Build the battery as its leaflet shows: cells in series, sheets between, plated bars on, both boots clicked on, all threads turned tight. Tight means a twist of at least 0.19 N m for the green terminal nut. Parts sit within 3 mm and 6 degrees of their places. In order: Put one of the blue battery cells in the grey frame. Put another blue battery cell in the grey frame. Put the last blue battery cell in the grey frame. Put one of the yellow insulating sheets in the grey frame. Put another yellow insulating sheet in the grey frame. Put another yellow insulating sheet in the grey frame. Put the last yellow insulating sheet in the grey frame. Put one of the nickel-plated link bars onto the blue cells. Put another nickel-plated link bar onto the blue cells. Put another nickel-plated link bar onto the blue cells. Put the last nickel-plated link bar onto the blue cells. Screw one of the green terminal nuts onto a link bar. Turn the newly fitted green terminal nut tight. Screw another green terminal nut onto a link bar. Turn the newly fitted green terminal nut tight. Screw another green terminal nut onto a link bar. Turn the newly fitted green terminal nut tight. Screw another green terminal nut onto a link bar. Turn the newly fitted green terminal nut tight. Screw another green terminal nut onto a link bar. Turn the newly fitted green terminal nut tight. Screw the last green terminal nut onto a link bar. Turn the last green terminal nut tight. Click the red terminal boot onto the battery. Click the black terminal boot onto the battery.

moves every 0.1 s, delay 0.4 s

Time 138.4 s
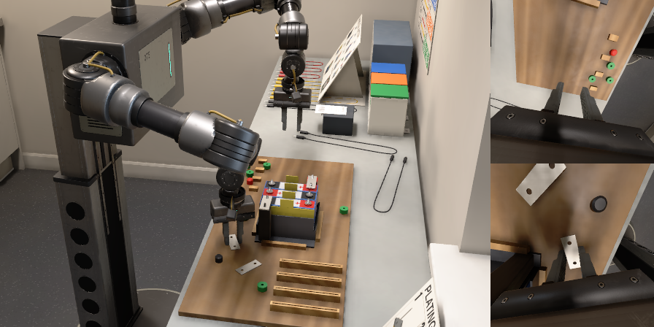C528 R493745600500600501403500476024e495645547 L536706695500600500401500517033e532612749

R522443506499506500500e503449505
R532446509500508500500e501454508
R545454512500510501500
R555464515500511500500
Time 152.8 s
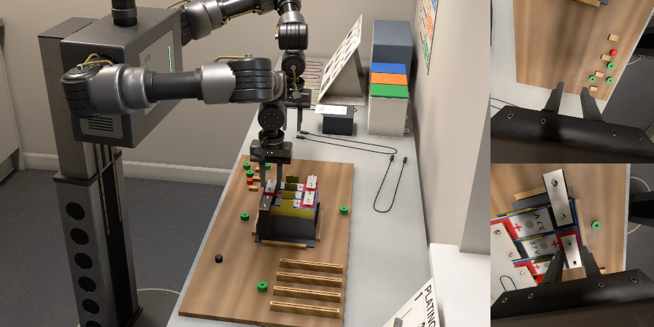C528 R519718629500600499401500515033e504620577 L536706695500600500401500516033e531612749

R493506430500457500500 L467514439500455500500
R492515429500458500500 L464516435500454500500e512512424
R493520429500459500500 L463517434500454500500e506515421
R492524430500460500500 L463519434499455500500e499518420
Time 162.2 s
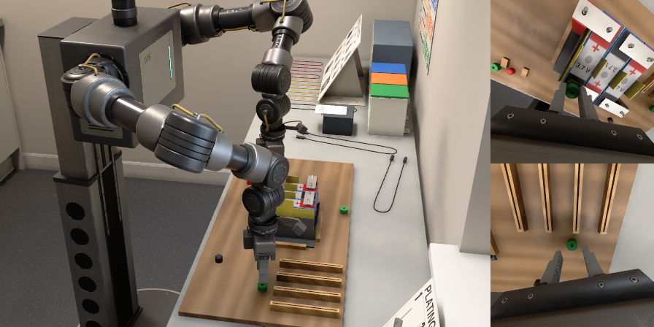C528 R512734551499600500509500400038e475629518 L519716635500600500501500400024e533610682

L499500500499563500500
L499500500500563500500e498497498
L499500500500563500500
L499500500500564501500e501501501
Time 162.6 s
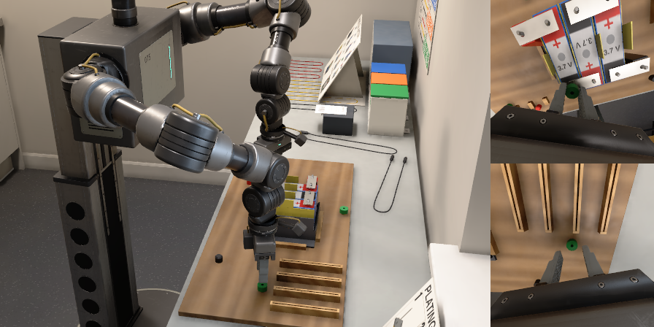C528 R512734550499600500509500400038e475629518 L519716634500600500426500432024e530605679

L499500500500563501500
L499500500500562500500e500499500
L499500501500563500500e501502502
L499500501500563501500
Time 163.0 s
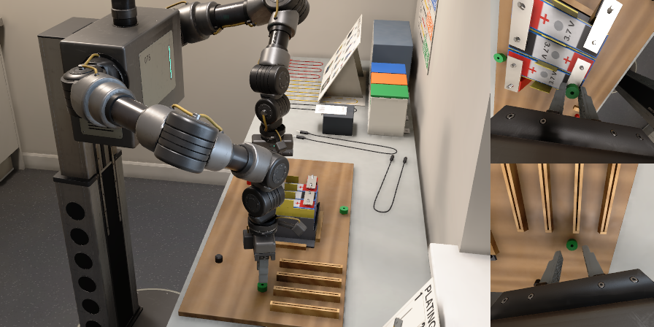C528 R512734550499600500509500400038e475629518 L519716634500600500400500510024e529603678

L499500501500562501500
L499500500500558500500
L500500500500549500500
L500500500500531500500
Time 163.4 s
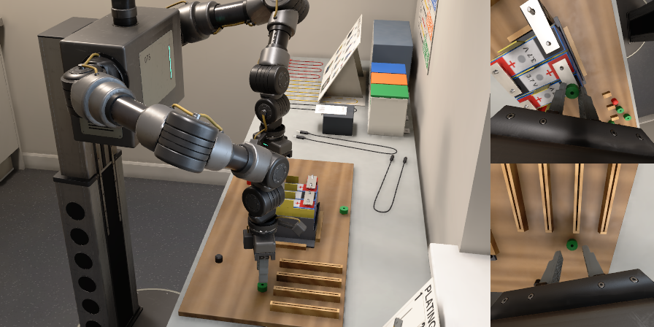C528 R512734551499600500509500400038e475629518 L519716634500600500441500581024e529603678

hold
L500500500500503500500
hold
hold
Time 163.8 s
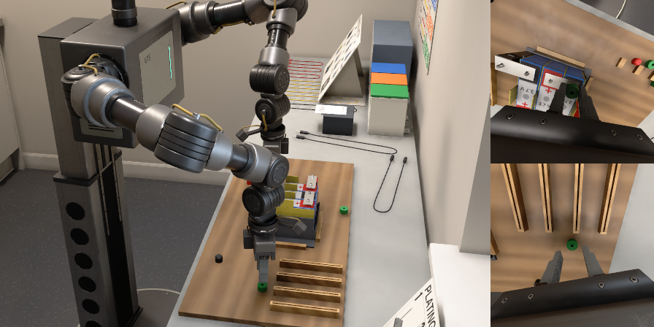C528 R512734551499600500509500400038e475629518 L519716635500600500513500599024e528601677

hold
L500500500500482500510
L500500500500464500507
L500500500500448500500
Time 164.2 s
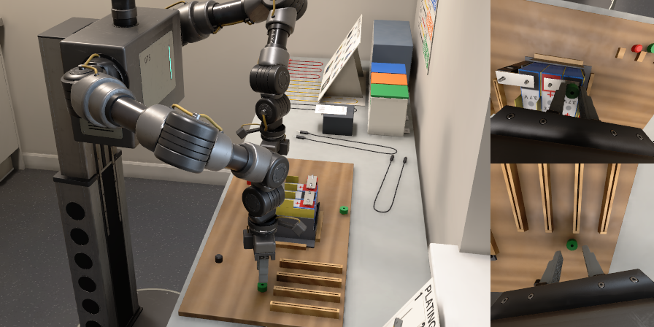C528 R512734551499600500509500400038e475629518 L519716635500600500525500597024e527601676

L500500500500441500500e506509506
L500500500500437500500
L500500500500436500500
L500500500500437500500
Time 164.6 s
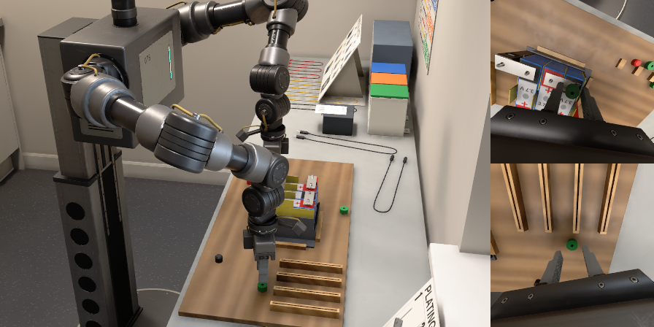C528 R512734550499600500509500400038e475629518 L519716634500600500496500600031e528602677

L500500500500437500500e505510505
L500500500500436500500
L500500500500437500500
L500500500500437500500
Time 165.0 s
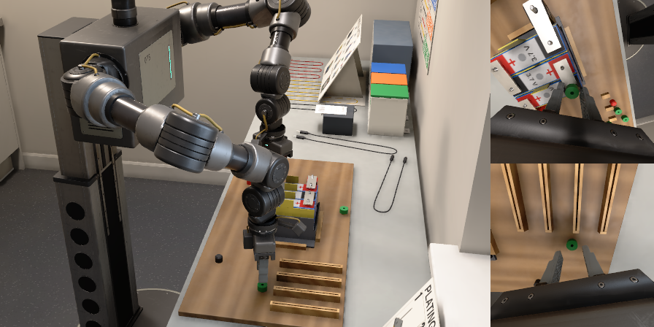C528 R512734550499600500509500400038e475629518 L519716634500600500423500564031e531606680

L500500500500436500500
L500500501500437500500e503509504
L500500501500436500500
L500500500501437500500
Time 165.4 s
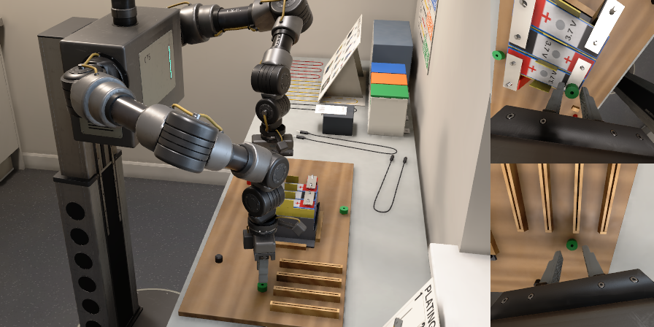C528 R512734550499600500509500400038e475629518 L519716634500600500401500485031e533610682

L500500500500437500500
L500500500500436500500
L500500501500437500500e502509503
L500500501500437500500
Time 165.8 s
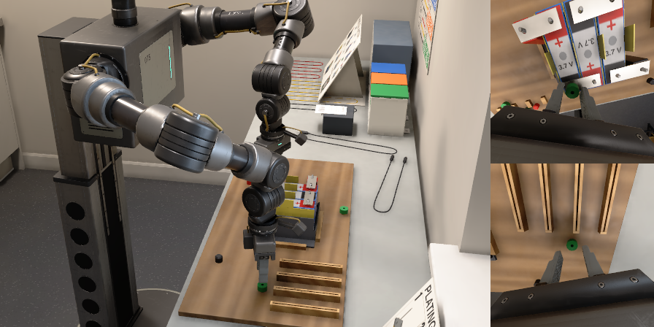C528 R512734551499600500509500400038e475629518 L519716635500600500446500416031e534615685

L500500500500436500500
L499500500500436500500e501503501
L499500500500437500500e499497498
L499500501500437500500
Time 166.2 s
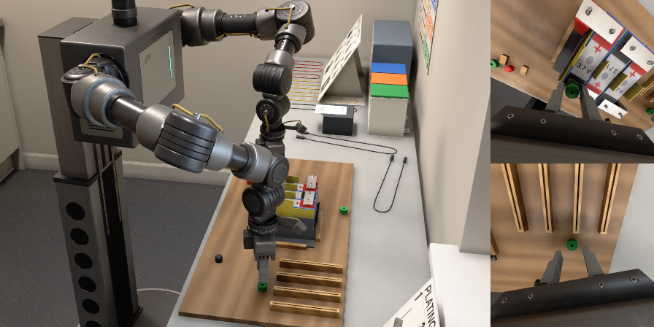C528 R512734551499600500509500400038e475629518 L519716635500600500526500403031e536620686

L499500500500436500500e501501501
L500500500500436501500e500498500
L500500500500438500500
L499500501500442500500
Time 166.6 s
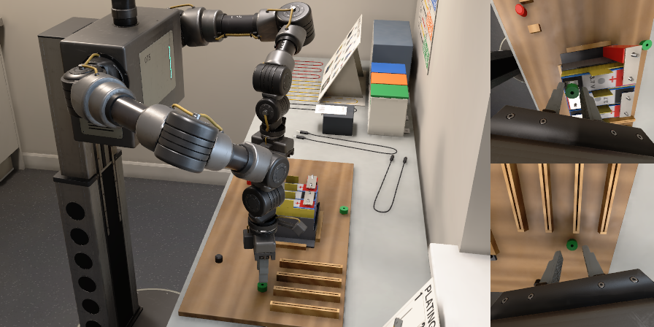C528 R512734551499600500509500400038e475629518 L519716635501600500590499456031e536621687

L499500500500454500482
L500500500500487500500e500500500
L501500500500522500500
L500500500500549500500
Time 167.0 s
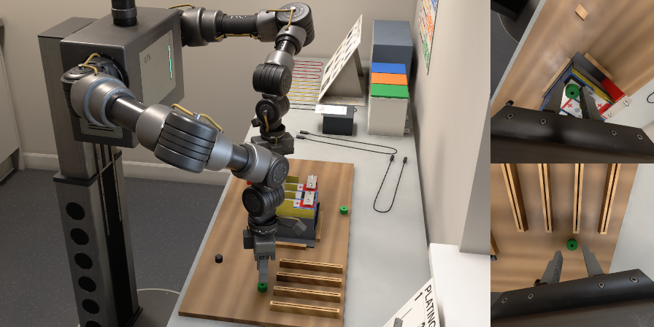C528 R512734551499600500509500400038e475629518 L519716634500600500593500537031e536621687

L500500500500561500500
L500500500500565500500e497486496
L500500500500565500500
L500500500500565500500
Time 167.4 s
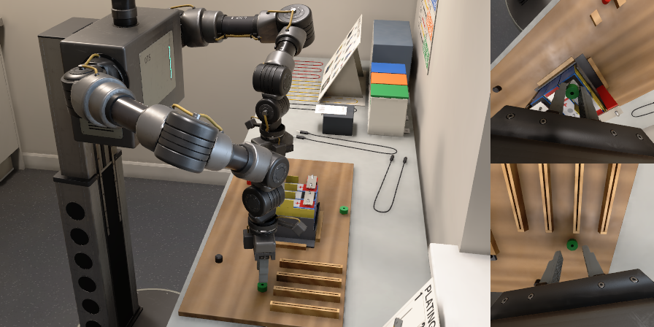C528 R512734551499600500509500400038e475629518 L519716635500600500590500544024e536622687

L499500499500565500500
L499500499500565500500e496488494
L499500500500565500500
L499500500500565500500
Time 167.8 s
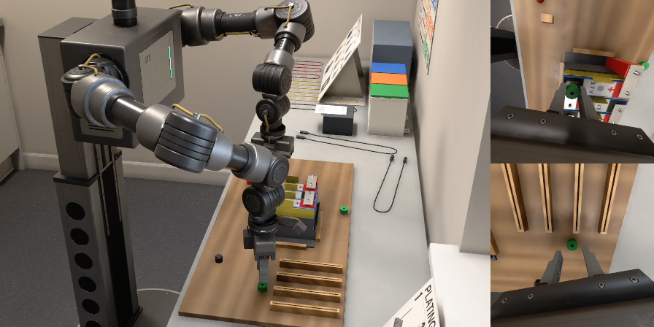C528 R512734551499600500509500400038e475629518 L519716635500600500592500461024e535618686

L499500500500565500500e495486494
L499500500500565500500
L499500500500565500500
L499500500500565500500
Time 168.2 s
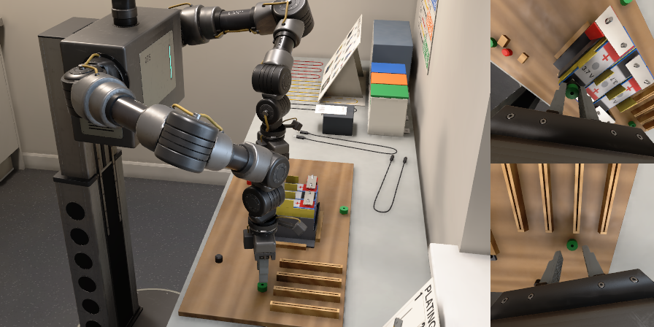C528 R512734551499600500509500400038e475629518 L519716635500600500530500405024e534614684

L499500500500566500500e493489491
L499500500500566500500
L499500500500565500500
L499500501500564500500
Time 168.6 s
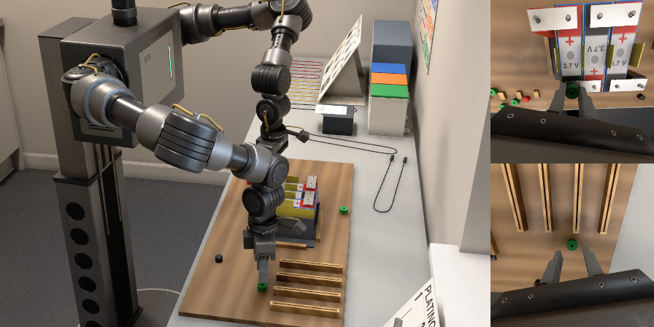C528 R512734550499600500509500400038e475629518 L519716634500600500447500415024e532609682

L499500501500565500500e498497498
L499500501500565500500
L499500501500565500500e501502501
L500500501500565500500
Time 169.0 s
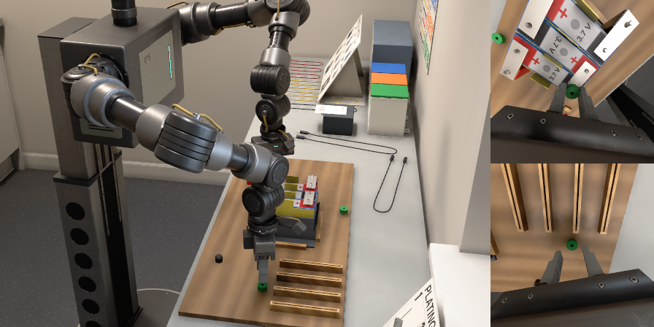C528 R512734550499600500509500400038e475629518 L519717634500600500401500486024e530605679

L500500501500565500500e501502501
L500500501500565500500e501501501
L500500500500563500500
L500500500500559500500
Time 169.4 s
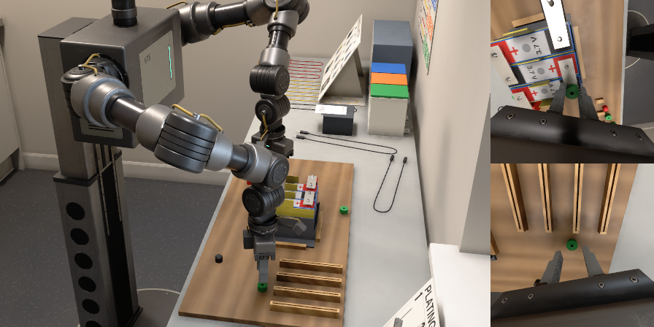C528 R512734550499600500509500400038e475629518 L519717634500600500425500566024e529604678

L500500500500551500500
L500500500500531500500
L500500500500514500500
hold
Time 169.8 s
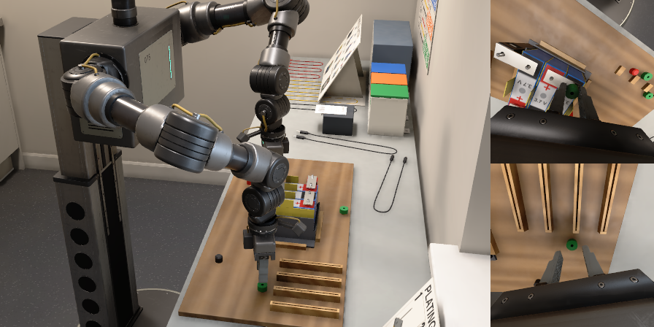C528 R512734551499600500509500400038e475629518 L519717634500600500500500600024e529604678

hold
hold
L500500500500482500510
L501500499500463500507
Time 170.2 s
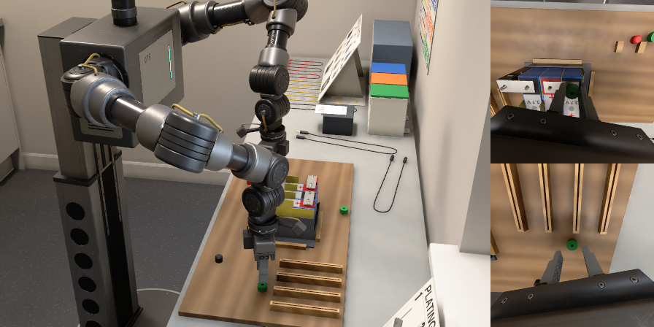C528 R512734551499600500509500400038e475629518 L519717635500600500537500593024e528602677

L501500499500446500500
L500500500499440500500e506509507
L499500500499436500500
L500500501500435500500
L500500500500434500500
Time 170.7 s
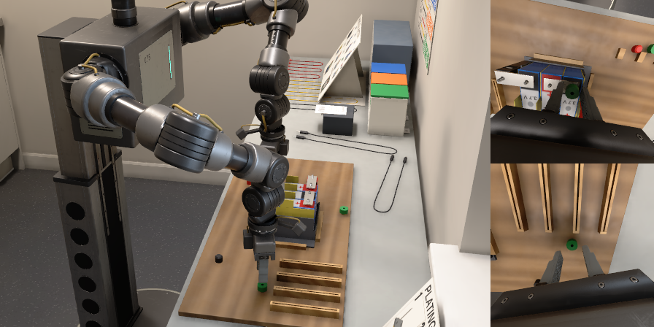C528 R512734550499600500509500400038e475629518 L519717634500600500516500599034e529603677

L501500500500435500500
L500500500500435500500e505511506
L500500500500436500500
L499500500500435500500
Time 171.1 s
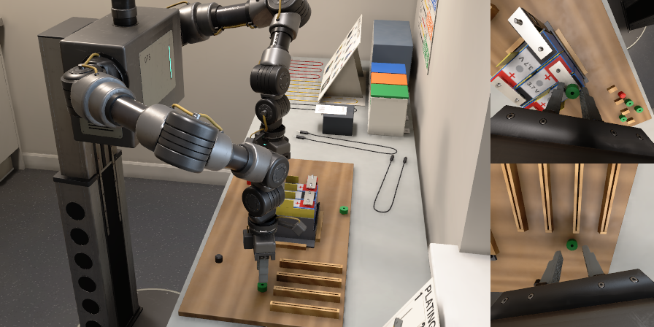C528 R512734551499600500509500400038e475629518 L519717634500600500438500579031e531607680

L500500500500434500500
L501500500500435500500e504510505
L501500501500435500500
L500500501500435500500
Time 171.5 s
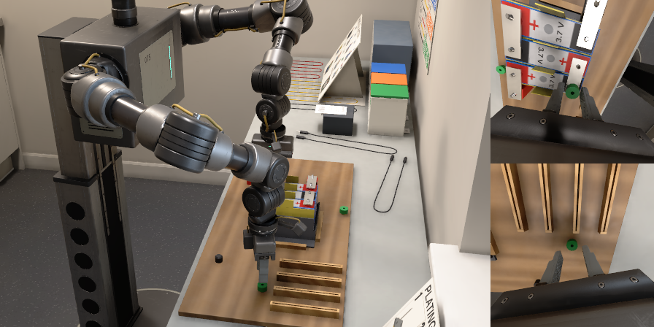C528 R512734551499600500509500400038e475629518 L519717634500600500400500505031e533612683

L499500500500435500500
L500500500500435500500e502510503
L500500501500435500500
L500500501500435500500
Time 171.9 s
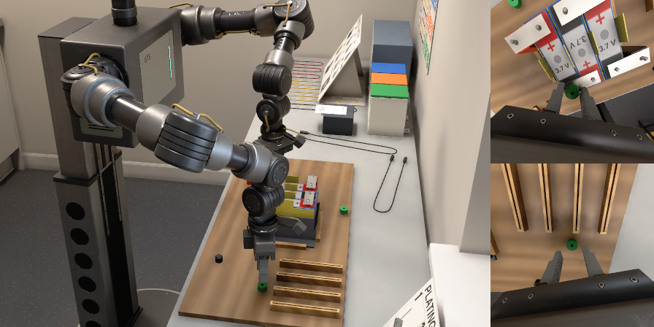C528 R512734551499600500509500400038e475629518 L520717634500600500432500427031e535616685

L499500500500435500500e501501501
L499500500500435500500e500498499
L500499500500435500500
L499500500500435501500e500501500
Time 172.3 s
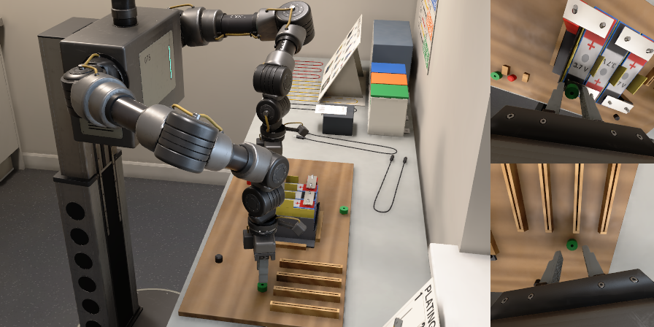C528 R512734551499600500509500400038e475629518 L519717634500600500512500401031e536621687

L500501501500434501500e499498499
L500500500500435500500
L499500500500435500500e500500500
L499499500500441500500e499497498
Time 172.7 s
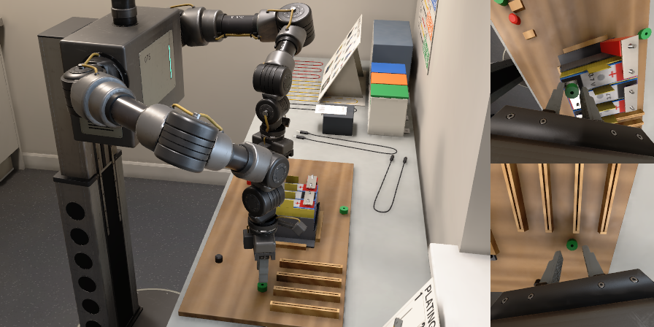C528 R512734550499600500509500400038e475629518 L519716634500600500583499444031e536622687

L500499500500452500482
L500500500500486501500
L500501500500522501500
L500500501500549500500e498491497
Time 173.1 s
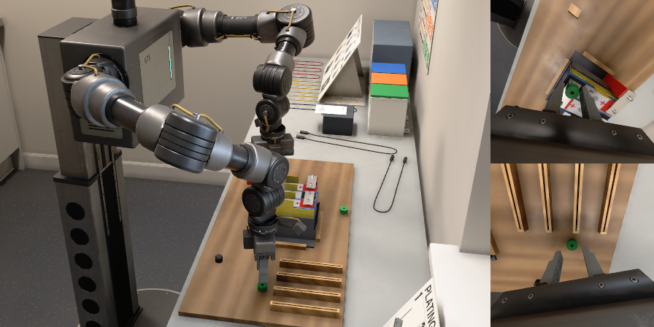C528 R512734551499600500509500400038e475629518 L519717634500600500596500527031e536622687

L500500500500560500500
L500500500500564500500e496487494
L500500500500565500500
L500500500500565500500
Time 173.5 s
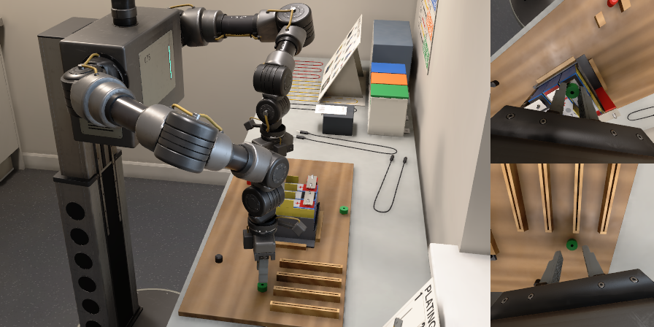C528 R512734551499600500509500400038e475629518 L519716634500600500586500551023e536621687

L501500500500565500500e496487495
L501500500500565500500
L501500500500566499500
L501500500500565499500e495487494
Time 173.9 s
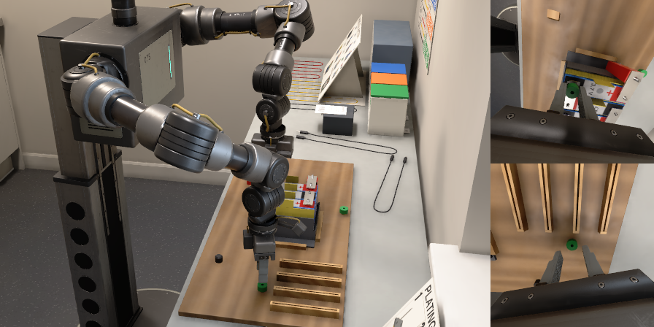C528 R512734551499600500509500400038e475629518 L519717634500600500596500472022e535617685

L501500500500565500500
L500500500500565500500e494486493
L500500500500565500500
L500500500500565500500
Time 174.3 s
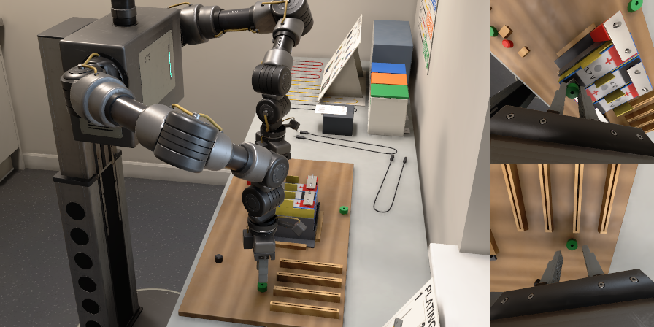C528 R512734551499600500509500400038e475629518 L519717634500600500541500409022e533612683

L500500499500565500500e493488492
L500500499500565500500
L500500499499565500500e497496497
L500500500499565500500
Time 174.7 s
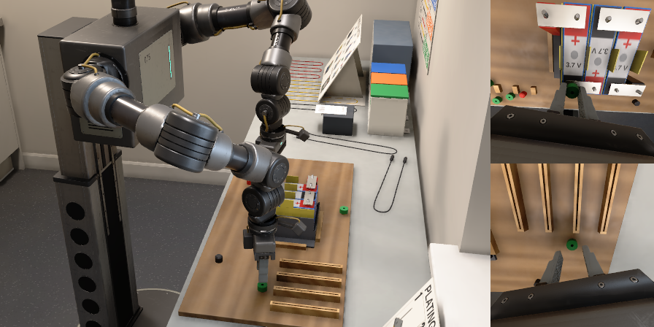C528 R512734551499600500509500400038e475629518 L519717634500600500457500410022e531607680

L500500500500565500500e502503502
L500500500500565500500
L500500500500564500500e500500500
L500500500500565500500e500501500
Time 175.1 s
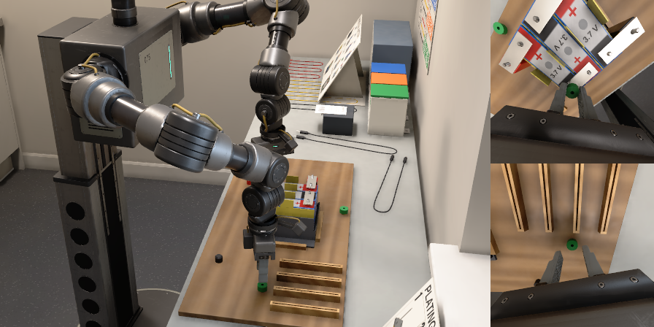C528 R512734551499600500509500400038e475629518 L519717634500600500403500475022e529604678

L500500500500565500500
L500500500500565500500
L500500500500564500500
L500500500500559500500
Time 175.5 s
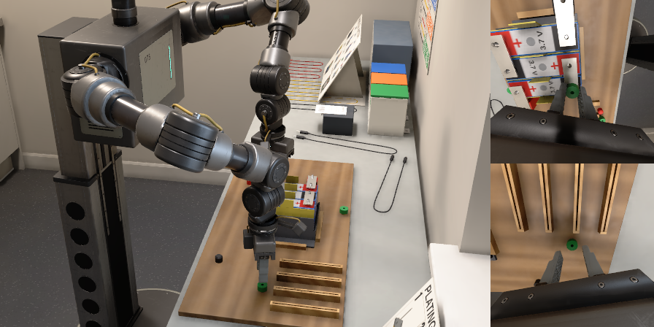C528 R512734551499600500509500400038e475629518 L519717634500600500418500557022e529604678

L500500500500551500500
L500500500500532500500
L500500500500513500500
hold
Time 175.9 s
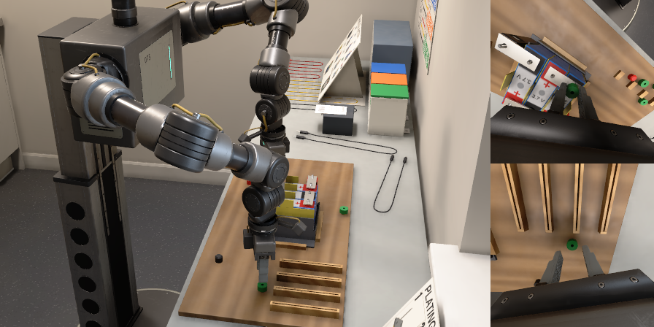C528 R512734551499600500509500400038e475629518 L519717634500600500490500599022e528602677

hold
L500500500500482500510
L499501500500463500509e504505504
L499501500500447500500
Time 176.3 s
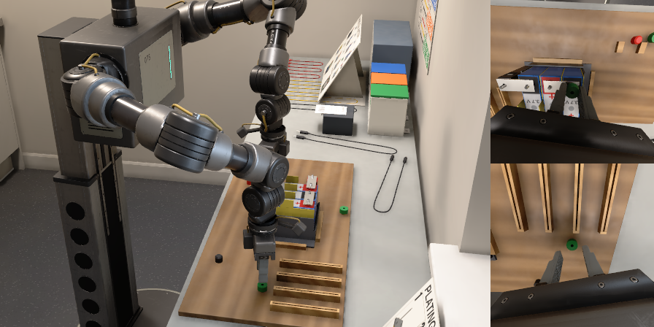C528 R512734551499600500509500400038e475629518 L519717634500600500536500593022e527600675

L500500500500440500500
L500500500500437500500
L500500500500435500500e507510508
L500500500500436500500
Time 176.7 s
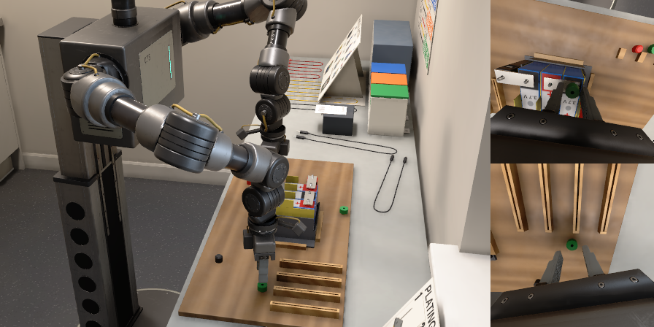C528 R512734550499600500509500400038e475629518 L519717634500600500516500599032e527601676

L500500500500435500500
L500500500500435500500
L500500500500435500500e505510506
L501500500500435500500
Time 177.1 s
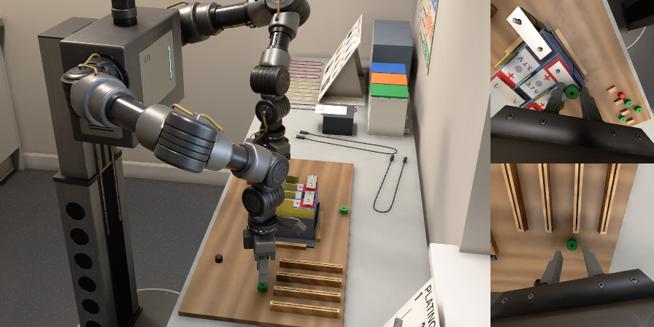C528 R512734551499600500509500400038e475629518 L519717634500600500439500579031e530606679

L501500500500436500500
L500500500500436500500
L500500501500435500500e503510504
L500500501500435500500
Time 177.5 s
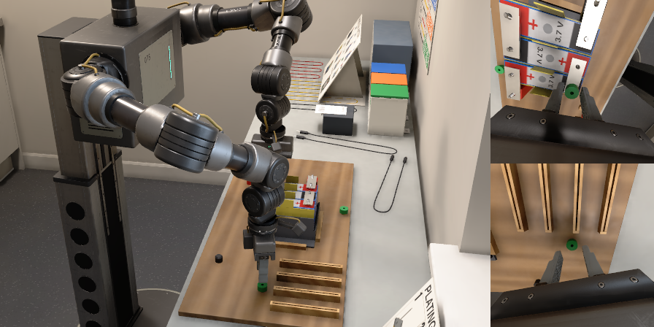C528 R512734551499600500509500400038e475629518 L519717634500600500400500504031e532610682

L500500500500436500500
L499500500500435500500
L499500501501434500500
L500500501501435500500e502509502
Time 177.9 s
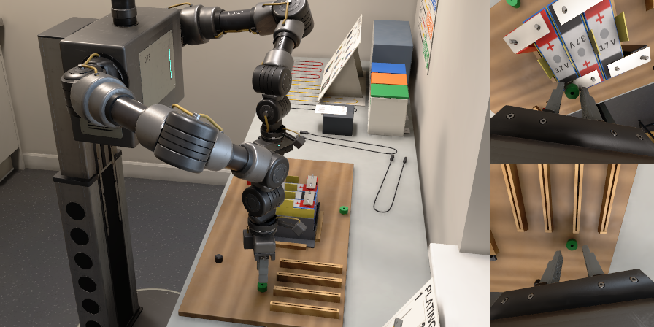C528 R512734551499600500509500400038e475629518 L519717634500600500432499427031e534615684

L500500501500435500500
L500500500500435500500
L499500500500435500500e501503501
L500500500500436500500e499497498
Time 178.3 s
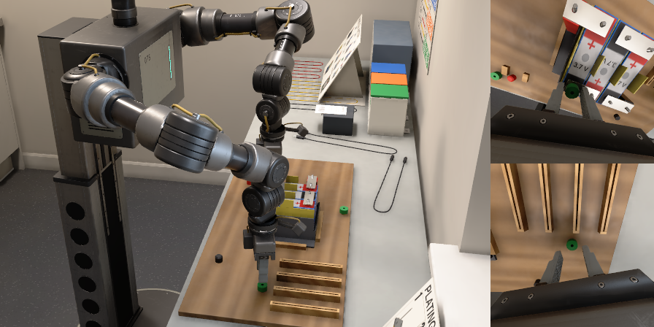C528 R512734551499600500509500400038e475629518 L519717634500600500511500401031e536619686

L500499500500435500500
L499500500500435501500e500499500
L499500501500436501500e500498500
L500500500500442500500
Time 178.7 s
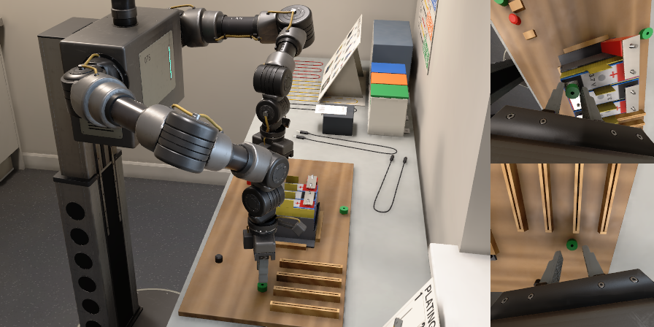C528 R512734551499600500509500400038e475629518 L519717635500600500583500444031e536623687

L499500500500453500481
L500500500500487500500
L500500500500522500500
L500500500500549500500e498490497
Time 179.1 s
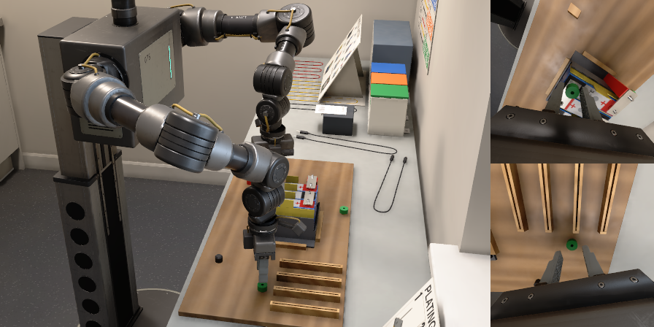C528 R512734551499600500509500400038e475628518 L519717635500600500597500526031e536621687

L500500500500560500500
L500500500500564500500
L500500500500565500500e497487496
L500500500500566500500
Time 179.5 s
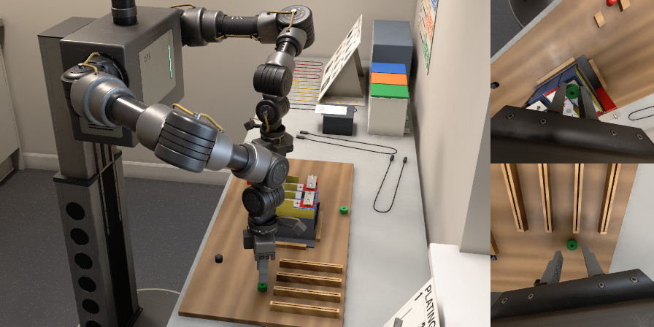C528 R512734551499600500509500400038e475629518 L519717635500600500587500550023e536623687

L500500500500565500500
L500500500500565500500e496487495
L500500500500564500500
L499500500500565500500
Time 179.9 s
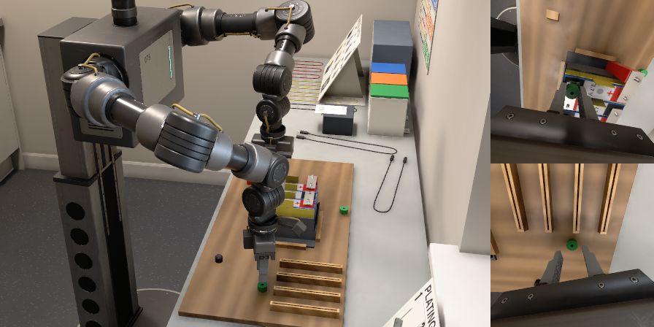C528 R512734551499600500509500400038e475629518 L519717635500600500596500471023e535619686

L499500500500564500500e495489493
L499500500500566500500
L499500500500565500500
L499500500500565500500e494487493
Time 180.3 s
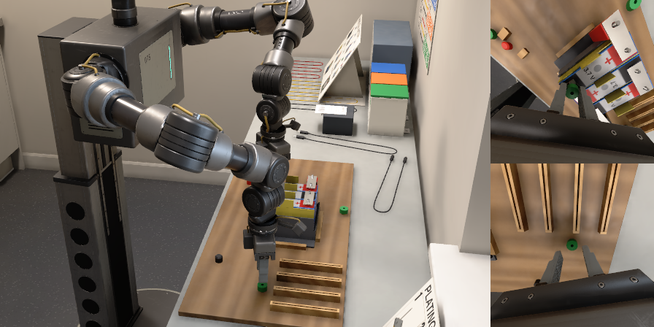C528 R512734551499600500509500400038e475629518 L519717635500600500539500408023e534613684

L499500500500564500500
L499500500500565500500
L499500500500566500500
L499500501500566500500e498496498
